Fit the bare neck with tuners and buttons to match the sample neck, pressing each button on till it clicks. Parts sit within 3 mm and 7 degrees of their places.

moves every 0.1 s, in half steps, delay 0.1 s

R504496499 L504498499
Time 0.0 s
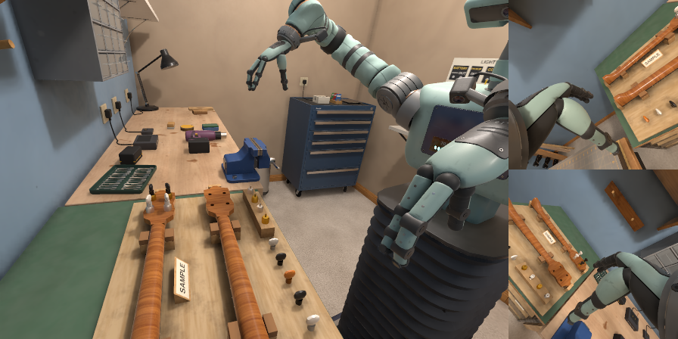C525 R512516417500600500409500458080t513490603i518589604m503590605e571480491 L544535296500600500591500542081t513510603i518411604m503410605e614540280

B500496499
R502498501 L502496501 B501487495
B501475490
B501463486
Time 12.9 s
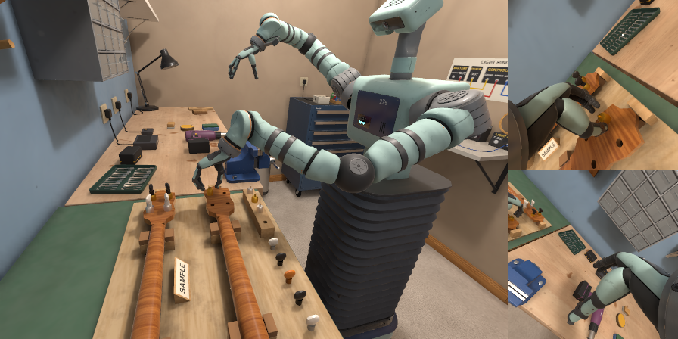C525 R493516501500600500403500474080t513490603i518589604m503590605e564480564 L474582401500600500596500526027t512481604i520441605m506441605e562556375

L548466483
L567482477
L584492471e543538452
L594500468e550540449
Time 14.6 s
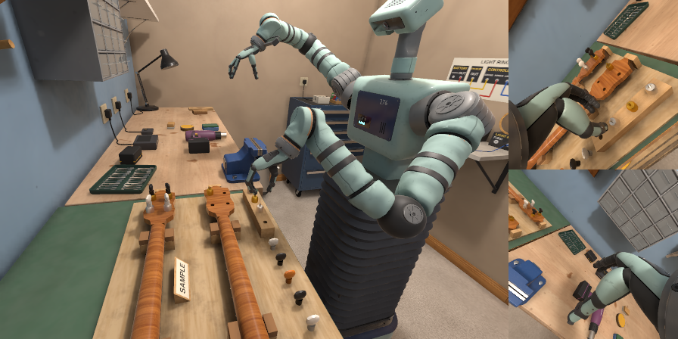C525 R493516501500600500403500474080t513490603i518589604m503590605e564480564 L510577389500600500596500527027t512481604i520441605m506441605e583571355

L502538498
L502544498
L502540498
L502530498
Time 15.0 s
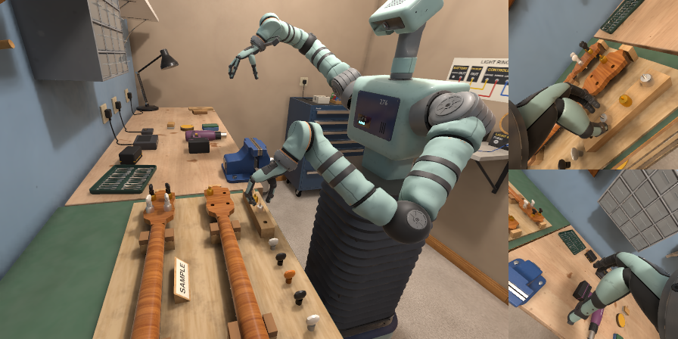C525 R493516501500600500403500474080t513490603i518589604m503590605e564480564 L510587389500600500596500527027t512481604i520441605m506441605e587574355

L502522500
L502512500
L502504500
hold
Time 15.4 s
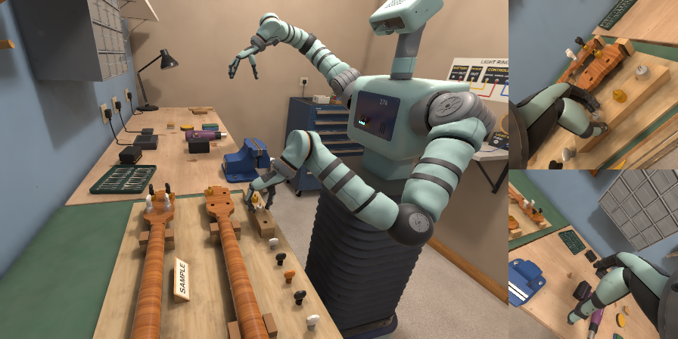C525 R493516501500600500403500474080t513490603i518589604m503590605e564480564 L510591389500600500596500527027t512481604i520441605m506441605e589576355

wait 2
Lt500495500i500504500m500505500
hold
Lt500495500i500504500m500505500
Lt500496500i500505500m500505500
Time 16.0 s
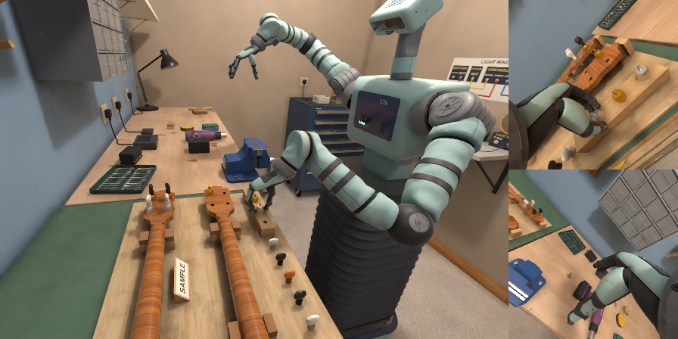C525 R493516501500600500403500474080t513490603i518589604m503590605e564480564 L510591389500600500596500527020t512477604i520445605m506445605e589576355

Lt500496500m500505500
Lt500501500i500505500m499500500
Lm500499500
L502498498t501495499i499501500m500503499
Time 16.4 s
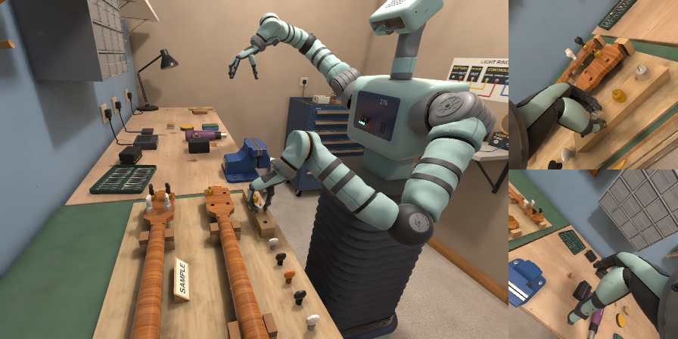C525 R493516501500600500403500474080t513490603i518589604m503590605e564480564 L510591389500600500596500527015t512476605i520448605m505448606e589576355

Lt501489498i499502499m500505499
Lt501493499i500501499m500503499
L504488498i500502499m500503499
L502470500t500493498i499503499m500504498
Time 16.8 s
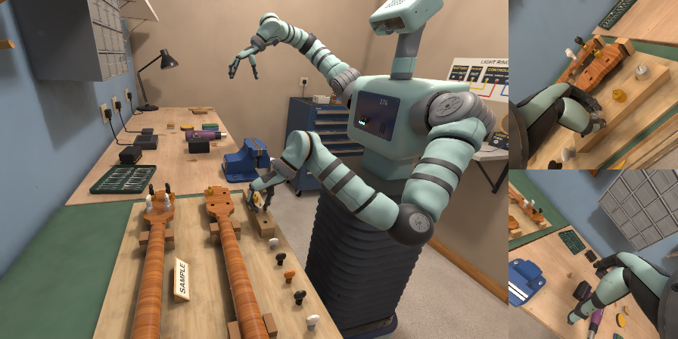C525 R493516501500600500403500474080t513490603i518589604m503590605e564480564 L510591389500600500596500527014t513475605i520448605m505448606e589576355

L500452500
L500440500
L494442499
L478450500
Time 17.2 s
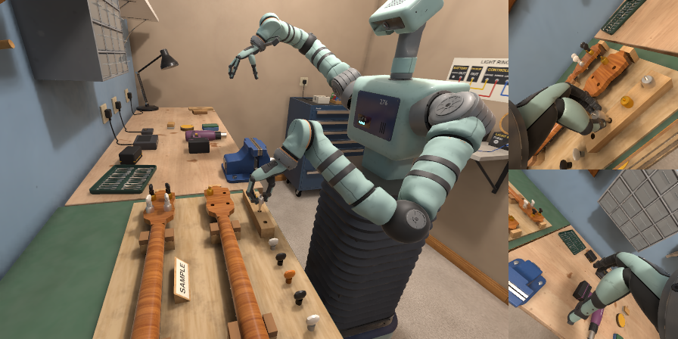C525 R493516501500600500403500474080t513490603i518589604m503590605e564480564 L509581389499600500596501527014t513475605i520448605m505448605e584572355

L458464499
L438480497
L422492496t500492498i500504499
L410500496t500491497m500505498
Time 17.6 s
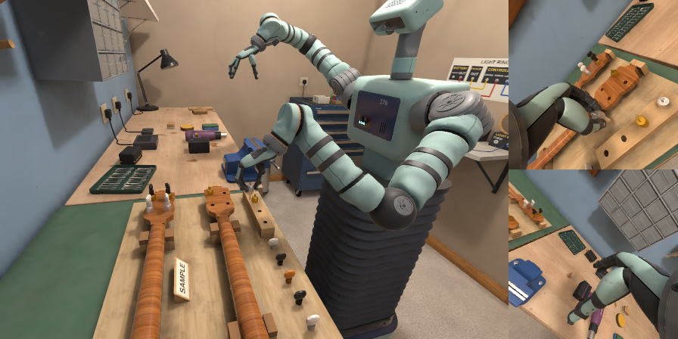C525 R493516501500600500403500474080t513490603i518589604m503590605e564480564 L500575389500600500596500527014t513475604i520448605m505448605e577567358

L414502497t501490497i500505498
L430504496t501489497m499506498
L452506497
L472506497
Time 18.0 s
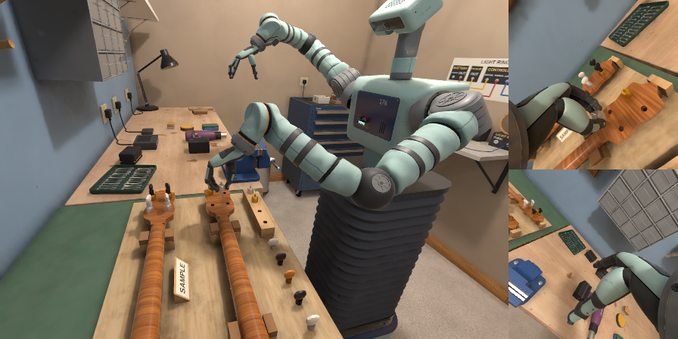C525 R492516501500600500403500474080t513490603i518589604m503590605e564480564 L482576388501600500596499527013t513474604i521449605m505448605e567559364

L488506499
Lt501492498i499503500m500505498
Lt500493498i499502499
L502498498
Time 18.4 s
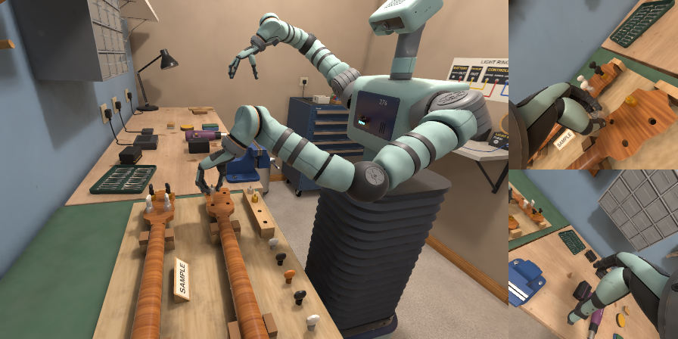C525 R493516501500600500403500474080t513490603i518589604m503590605e564480564 L478578388500600500596500526013t513474604i521449605m505448606e566557366

Li499503499
Lt500493498
hold
hold
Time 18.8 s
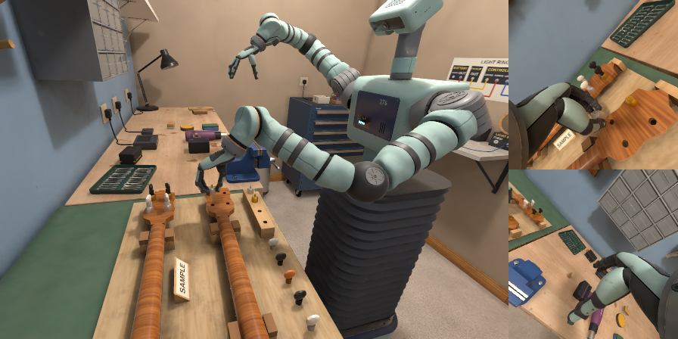C525 R493516501500600500403500474080t513490603i518589604m503590605e564480564 L477578388500600500596500526013t513474604i520449605m505448605e566557366

L504508498
L504518498
L502522498
L502524496
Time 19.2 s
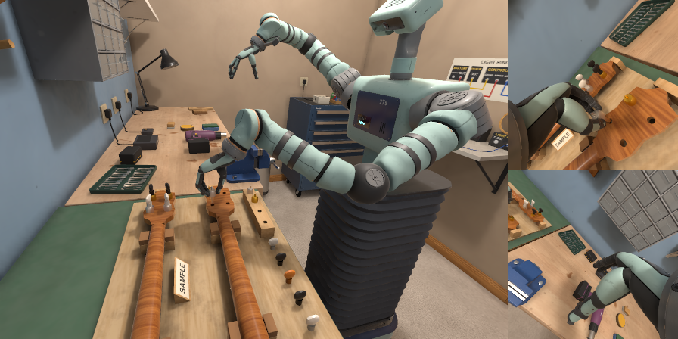C525 R493516501500600500403500474080t513490603i518589604m503590605e564480564 L478580388500600500596500526013t513474604i520449605m505448605e566558366

L504524498
L504520500
L502514500
L502510498
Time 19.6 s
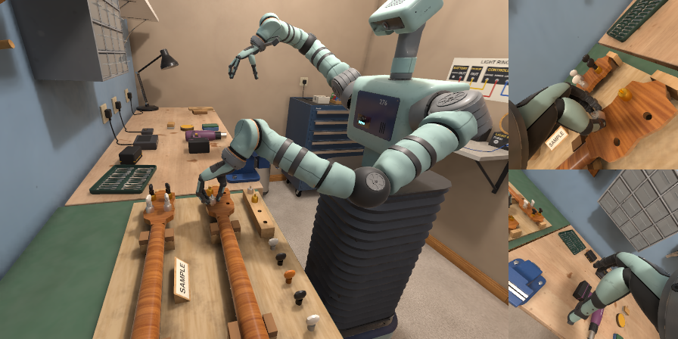C525 R493516501500600500403500474080t513490603i518589604m503590605e564480564 L477586388500600500596500526013t513474604i520449605m505448605e567560366

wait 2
Lt500495499i500502500m500503499
Lt500498500i500501500m500501500
Lt500501500i500499500m500499500
Lt500501500m500499500
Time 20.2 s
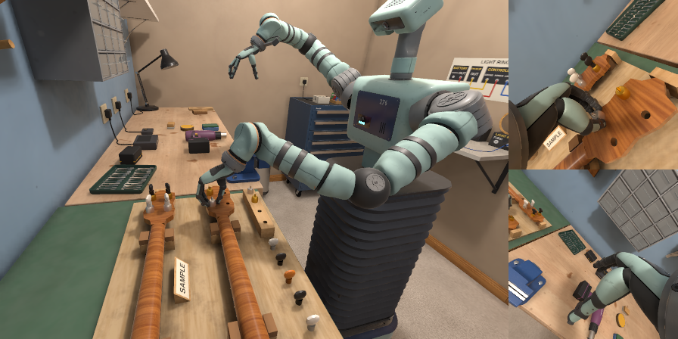C525 R493516501500600500403500474080t513490603i518589604m503590605e564480564 L477587388500600500596500526015t513476605i520448605m505448606e568561366

Lt500502500i500498500m500498500
Lt500502500i500497500m500497500
Lt500505500i500494500m500493500
Lt500506500
Lt500506500
Lt500505500i500498500m501499500
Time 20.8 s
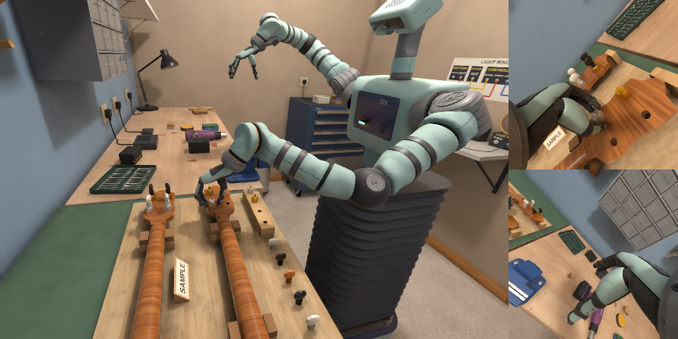C525 R493516501500600500403500474080t513490603i518589604m503590605e564480564 L477588388500600500596500526025t513480604i520443605m505442606e568561366

hold
hold
hold
Lt501500500
L504492500
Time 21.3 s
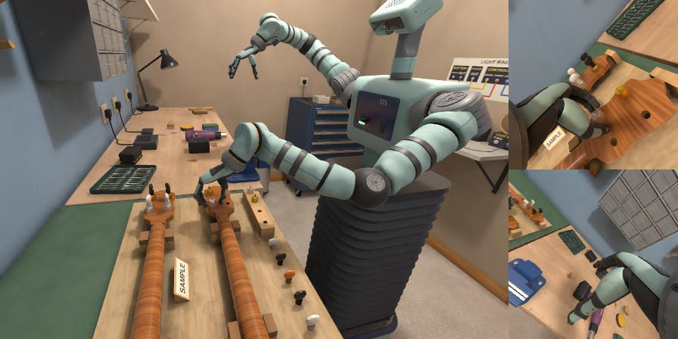C525 R493516501500600500403500474080t513490603i518589604m503590605e564480564 L477588388500600500596500526031t513484604i520441605m506440606e568561366

L504480500t500499500
L502466498t500497500
L506456501
L513452505
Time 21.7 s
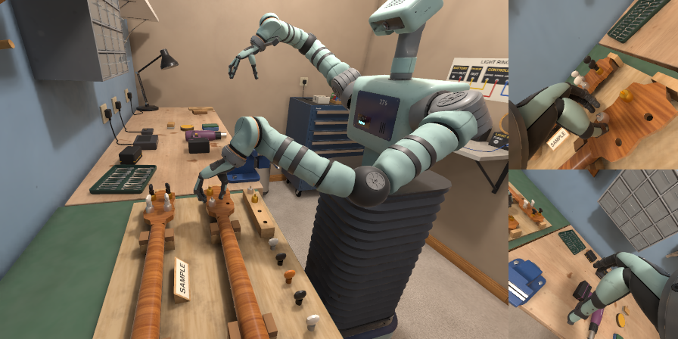C525 R493516501500600500403500474080t513490603i518589604m503590605e564480564 L478582388500600500596500527028t513482604i520441605m506440606e567559366

L527458509
L543470515
L560482525e519520488
L573494530
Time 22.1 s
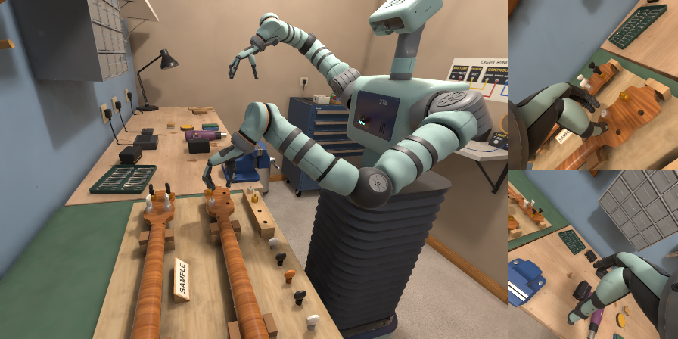C525 R493516501500600500403500474080t513490603i518589604m503590605e564480564 L486575392499600500596501526028t513481604i520441605m506440606e569561364

L579500531
L577504533
L563506527
L550506522
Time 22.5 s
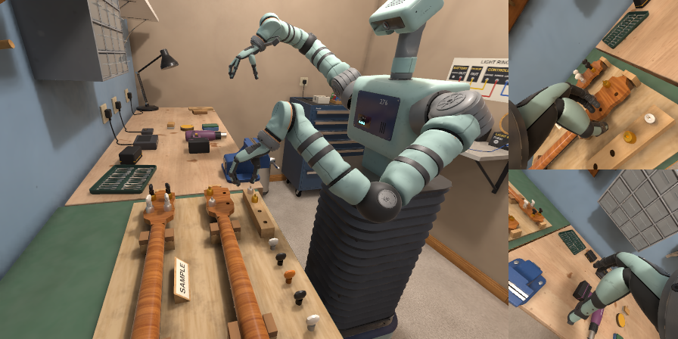C525 R493516501500600500403500474080t513490603i518589604m503590605e564480564 L500576398499600500596501527028t513481604i520441605m506440606e574568364

L535504514
L521502508
hold
L506500501
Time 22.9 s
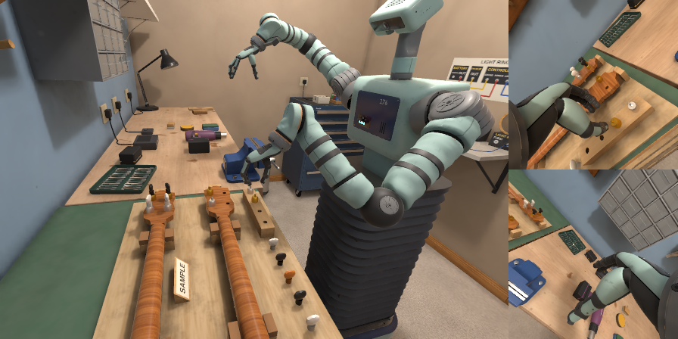C525 R493516501500600500403500474080t513490603i518589604m503590605e564480564 L507577401499600500596501527028t513481604i520441605m506440606e577572364

hold
hold
hold
L502510498
L502524500
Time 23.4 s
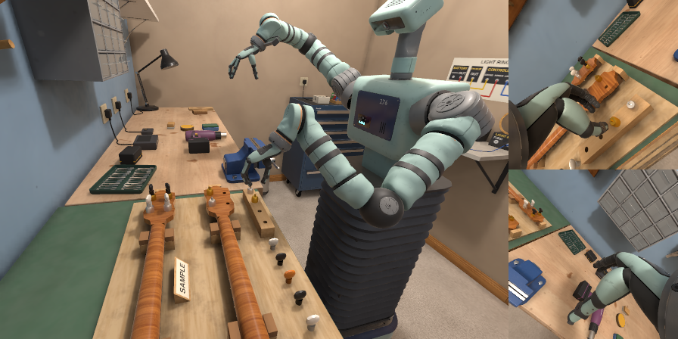C525 R493516501500600500403500474080t513490603i518589604m503590605e564480564 L507577401500600500596500527028t513481604i520441605m506440606e577572365

L502536500
L502542498
L502540498
L502532498
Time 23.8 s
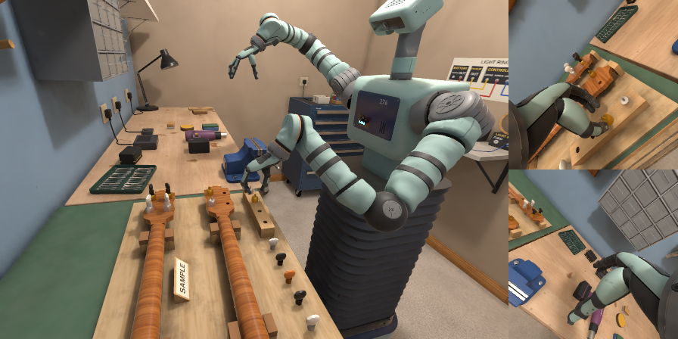C525 R493516501500600500403500474080t513490603i518589604m503590605e564480564 L507585401500600500596500527028t513481604i520441605m506440606e580575364

L504522498
L504512500
L502504500
hold
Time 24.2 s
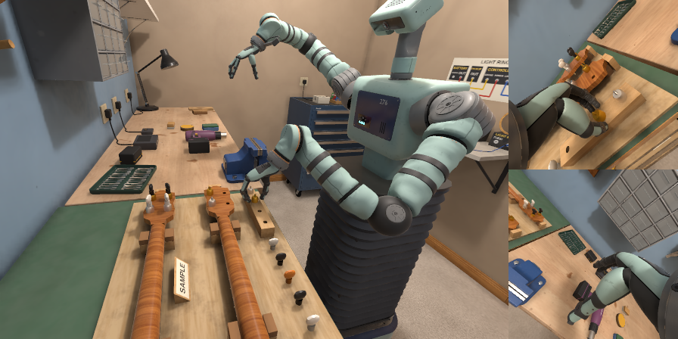C525 R493516501500600500403500474080t513490603i518589604m503590605e564480564 L507591401500600500596500527028t513481604i520441605m506440606e583577363

hold
hold
Lt500496500i500505500m500506500
hold
Lt500496500i500505500m500506500
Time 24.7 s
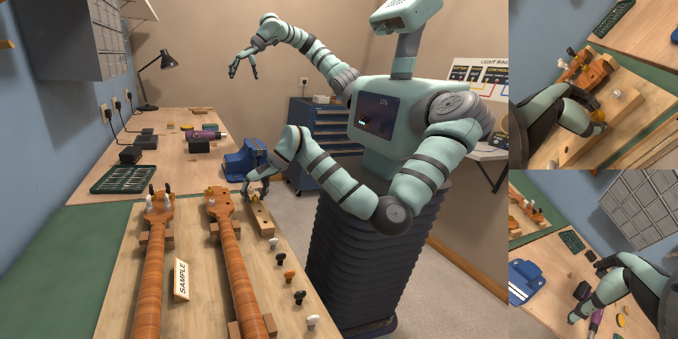C525 R493516501500600500403500474080t513490603i518589604m503590605e564480564 L507591401500600500596500527021t513478604i520444605m506445606e583577363

Lt499496500i500505500m500506500
Lt499496500i500505500m500506500
Lt500496500i500505500m500501499
Lt500499500i499501500m500503499
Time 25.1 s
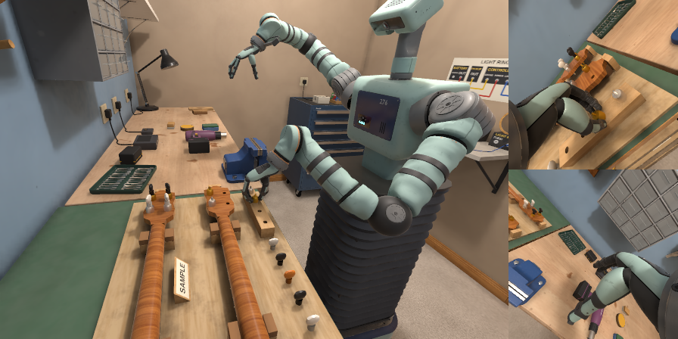C525 R493516501500600500403500474080t513490603i518589604m503590605e564480564 L507591401500600500596500527015t513476605i521449606m506448606e583577363

Lt500495499i499502499m499505498
Lt501491497i499504498m499507497
Lt501490497i499505498
L504488498
